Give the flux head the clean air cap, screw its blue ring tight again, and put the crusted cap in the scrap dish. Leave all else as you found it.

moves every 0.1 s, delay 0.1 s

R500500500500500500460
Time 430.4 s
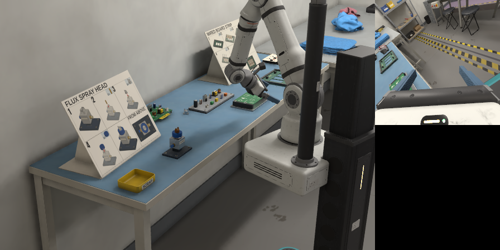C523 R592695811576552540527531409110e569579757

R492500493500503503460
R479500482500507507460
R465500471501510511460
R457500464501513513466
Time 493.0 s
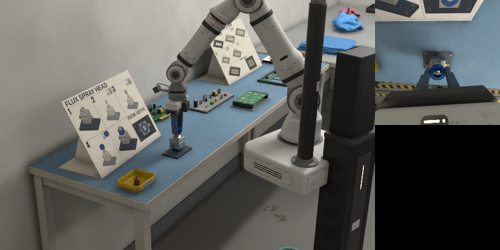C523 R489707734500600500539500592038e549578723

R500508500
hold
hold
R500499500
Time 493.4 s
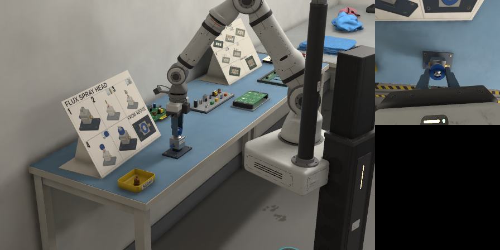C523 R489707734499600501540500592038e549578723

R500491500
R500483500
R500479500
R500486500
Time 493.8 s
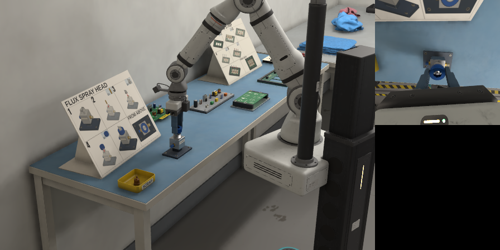C523 R489703734499600500539500592038e553576722

hold
R500499500
hold
hold
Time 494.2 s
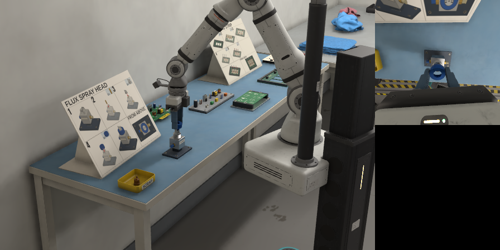C523 R489700734500600500539500592038e554575722

R500507500
R500514500
R501517500
R501514500
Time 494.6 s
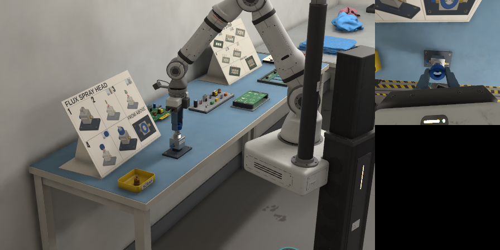C523 R489704734500600500539500592038e551577722

R500512500
R500511500
R500508500
hold
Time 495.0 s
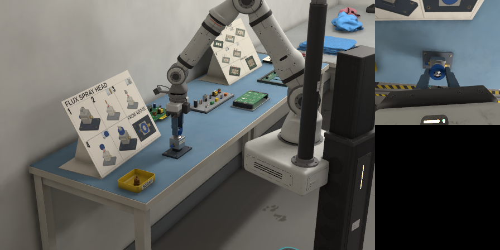C523 R489707734498600500539501592038e549578723

hold
R500499500
R500491500
R500482500
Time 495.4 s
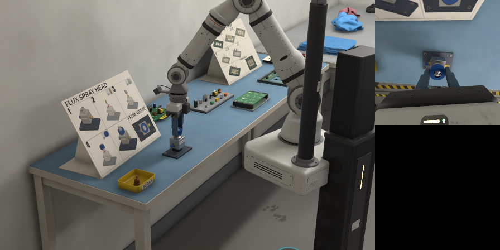C523 R489707734499600500539500592038e550577723

R500479500
R500486500
hold
R500499500
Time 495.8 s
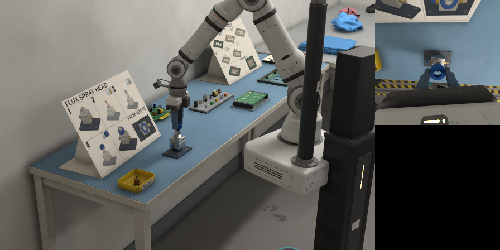C523 R489701734499600500539500592038e554575722

hold
hold
R500501500498500494500
R501503499496500489500
R501506500496500488500
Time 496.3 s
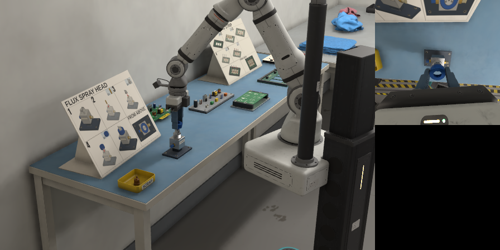C523 R489701734507600497540500592038e551577723

R501507500497500491500
R501508500
R500508500
R500506500
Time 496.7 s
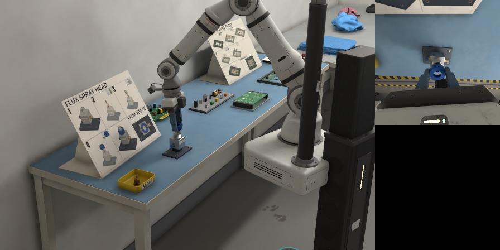C523 R490704734514599494540499592038e546580724

hold
hold
hold
R500501500
R499503500
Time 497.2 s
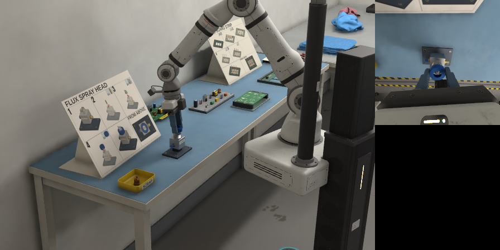C523 R490705734514599495540499592038e545581724

R499506500
R500506500
R501506500
R501505500
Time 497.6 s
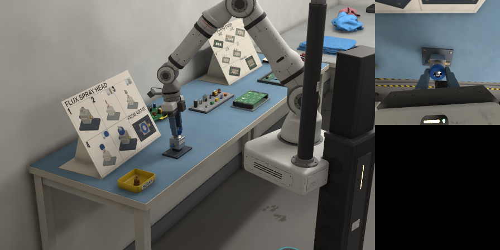C523 R489707734514599495540499592038e544581724

R500507500
R500509500
hold
hold
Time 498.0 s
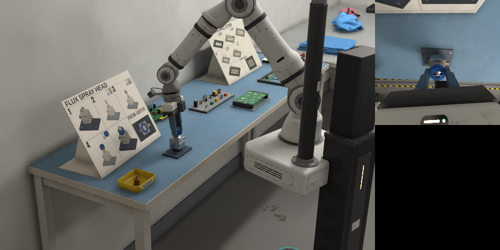C523 R489707734515599495540499592038e544582724

hold
R500504500
R500500500
R500499500500500503500
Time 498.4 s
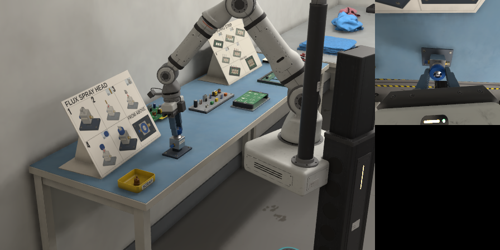C523 R489707734514599495540499592038e544582724

R500498501501500505500
hold
hold
hold
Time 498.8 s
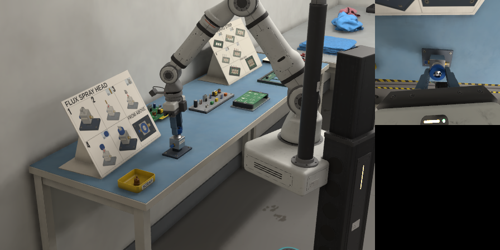C523 R489707735510599496540500592038e546580724

hold
hold
R500500499
hold
R500501499
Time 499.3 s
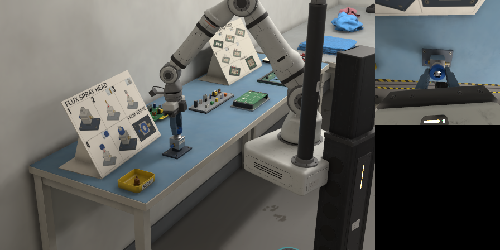C523 R489707734510599496540500592038e546580724

hold
R499501500
R499501500
R500501500
hold
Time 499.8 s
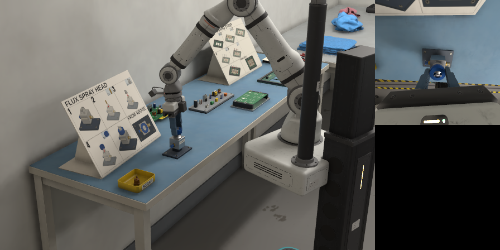C523 R489707734510599496540500592038e545581724

hold
R501501500
R501502500
hold
R501503500
R501505500
R501506500
R501508500
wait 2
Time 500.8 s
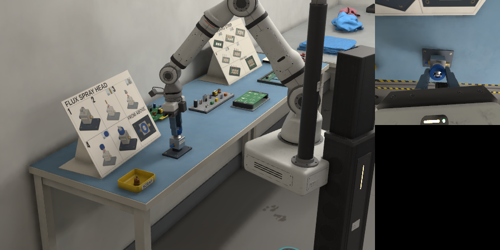C523 R489707734510599496540500592038e545581724

R501505500
R501502500
R501501500
hold
hold
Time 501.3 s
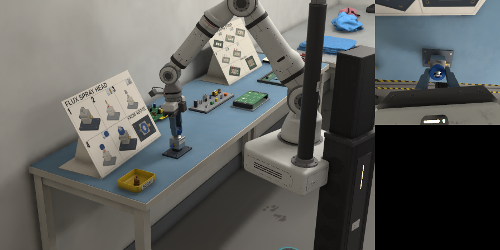C523 R489707734510599496540500592038e545580724

R501502501
hold
R501503500
R500504500
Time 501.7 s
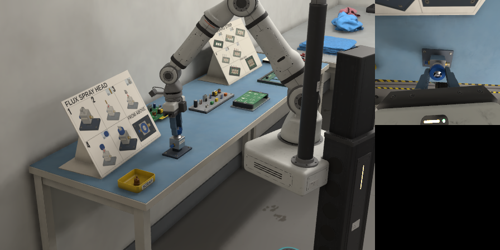C523 R489707734510599496540500592038e545580724

hold
R500505500
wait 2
R500503499
R500502499
R500501499
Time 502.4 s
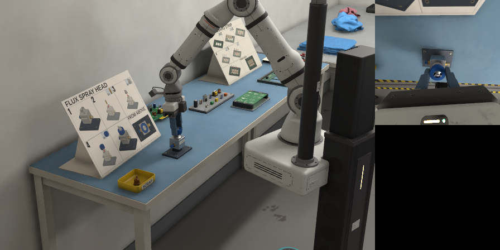C523 R489707734510599496540500592038e545580724

R500501498
R500499499
R500498499
R500498500
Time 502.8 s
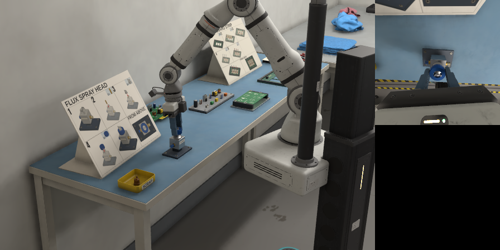C523 R489707734510599496540500592038e546580724

hold
R501500501
hold
hold
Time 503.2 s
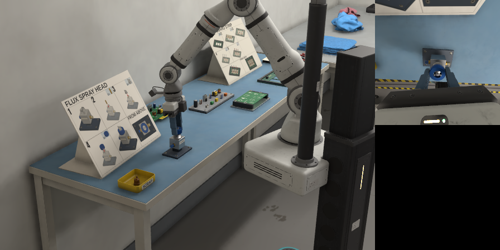C523 R489707734510599496540500592038e546580724

R500500500
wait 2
R500501500
R500502500
R500503500
hold
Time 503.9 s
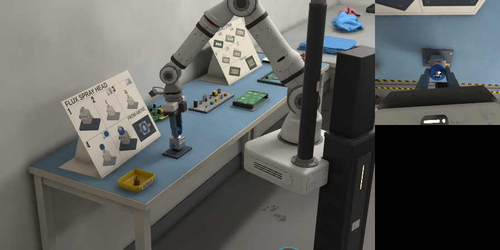C523 R489707734510599496540500592038e545581724

R500502500
hold
R500502500
R500503500
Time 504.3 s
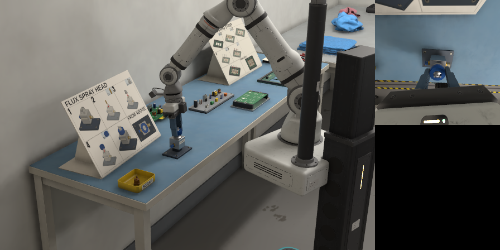C523 R489708734510599496540500592038e545581724

R500504500
R500503500
hold
hold
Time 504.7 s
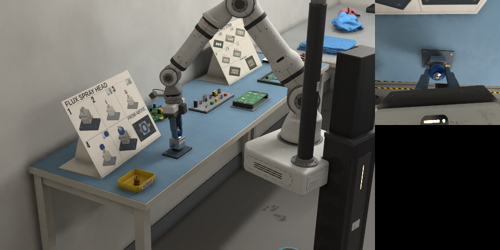C523 R489709734510599496540500592038e544581724

R500500499500500500510
R500500499500500500509
hold
hold
hold
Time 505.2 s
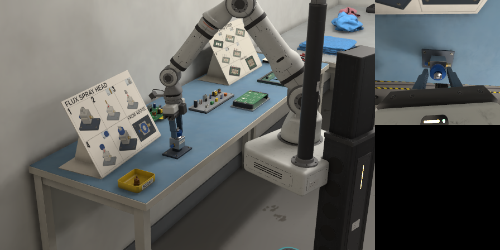C523 R489709734510599496540500592047e544581724

hold
R500500501501500502500
R499499501502500505500
R500498500503499507500
R500497500503499507500
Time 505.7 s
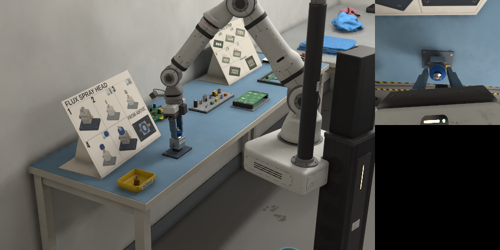C523 R489709734505600498539500592047e546580723

R500498500502499506500
hold
hold
hold
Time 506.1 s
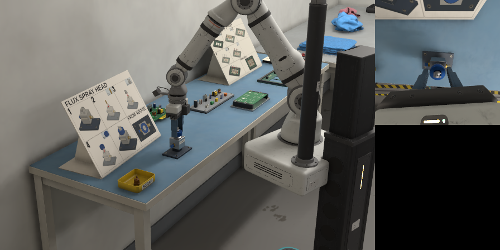C523 R489709734500600500539500592047e548579723

R500499500500500500460
R500499500500500500460
R500500500500500500460
R500500500500500500460
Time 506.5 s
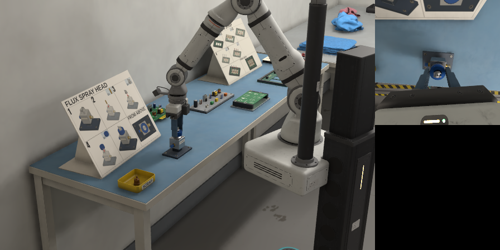C523 R489708734500600500539500592038e548578723

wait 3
R500501500
hold
hold
R500502500500524500500
R500502500500547500500
R499502500500560500500
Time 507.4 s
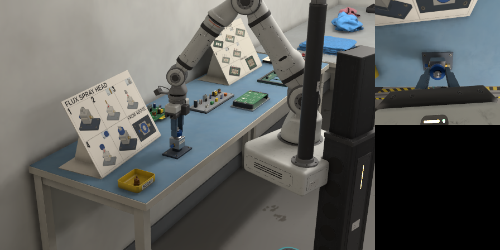C523 R489708734500600500564500577038e548578723

R499502500499561500500
R499502500499561500500
R499502500499561500500
R499502500499561500500
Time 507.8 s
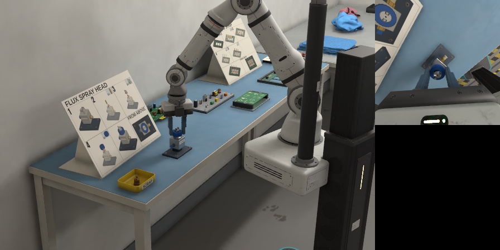C523 R489708734500600500600500505038e548579723

R499502500499561500500
R499502500499562500500
R499502500500562500500
R499502500500561500500
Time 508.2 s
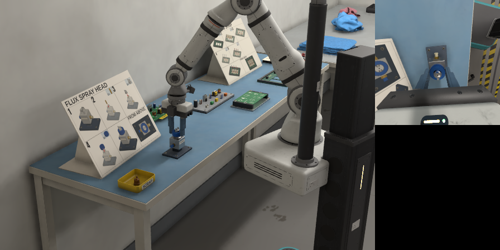C523 R489708734500600500570500429038e548579723

R499502500499561500500
R499502500499561500500
R499502500499562500500
R499502501499561500500
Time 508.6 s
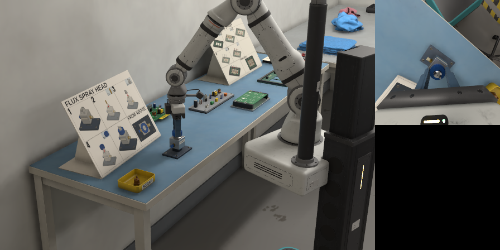C523 R489708734500600500494500400038e548579723

R499502501499561500500
R499502500499561501500
R500502500499562501500
R500502500499562501500
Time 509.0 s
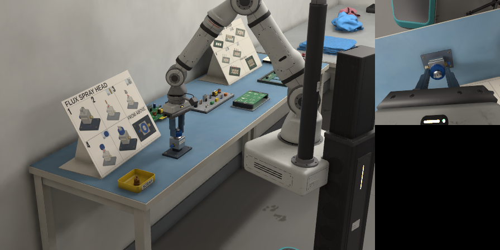C523 R489708735500600501422501437038e548579723

R500502500499561501500
R500502500499561501500
R500502500499561501500
R500502500499562501500
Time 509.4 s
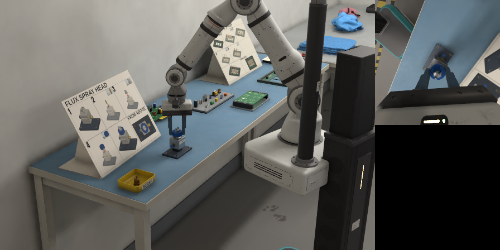C523 R489709735501600500401501516038e548579723

R500502500499562501500
R500502500500561501500
R500502500500561501500
R500502500500561500500
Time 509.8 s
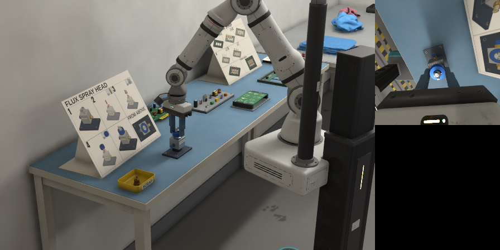C523 R489709735500600500446500584038e548579723

R500502500500558500500
R500501500500538500500
R500501500500517500500
hold
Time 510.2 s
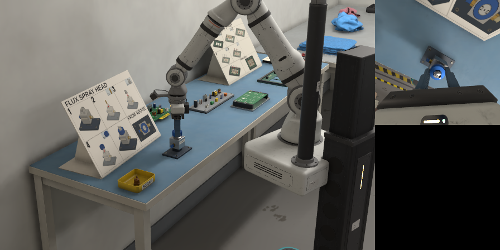C523 R489709734500600500497500600038e548579723

hold
R500501500500500500510
R500501500500500500509
hold
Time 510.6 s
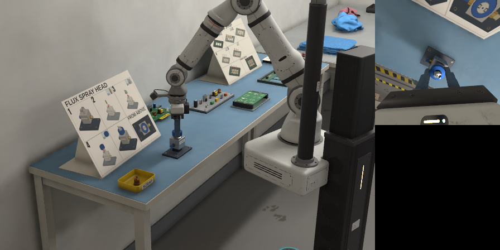C523 R489709734500600500498500600046e548579723

hold
R500500500500496500500
R500500500500477500500
R500500500500455500500
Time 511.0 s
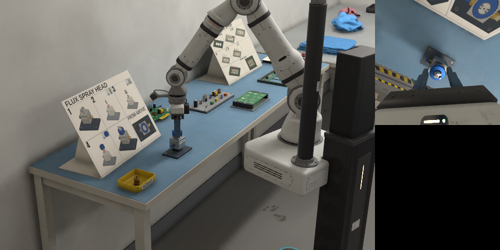C523 R489709734500600500478500598047e548579723

R500500500501442500500
R500500500501440500500
R500500500500440500500
R500500500500439500500
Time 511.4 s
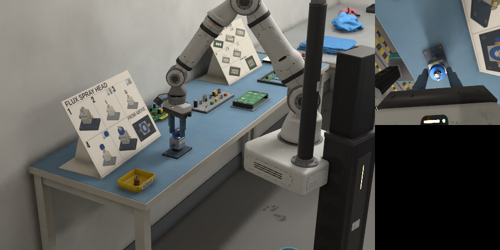C523 R489709734500600500419500559047e548579723

R500500500500439500500
R500500500500439500500
R500500500500440500500
R500500500500440500500
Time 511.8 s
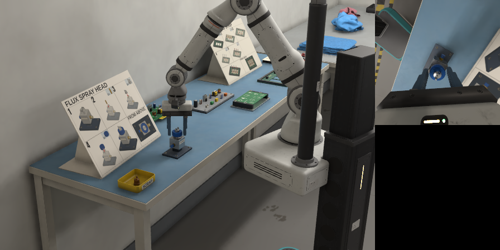C523 R489709735500600500405500469047e548579723

R500500500500440500500
R500499500500439500500
R500500500501439500500
R501500500501439500500
